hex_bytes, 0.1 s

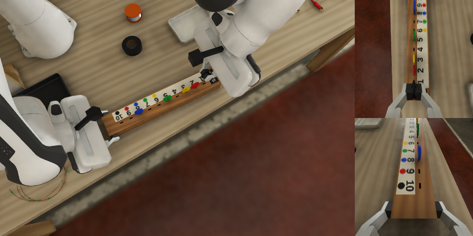R -206 662 176, 74 57 36, 44 0 -90, 60. L 59 592 296, -52 81 -26, -45 0 89, 4. Camera 687, -3 96 29, 100 3 0

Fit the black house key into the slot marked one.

8008008008008008006017EF800817800800800FFA
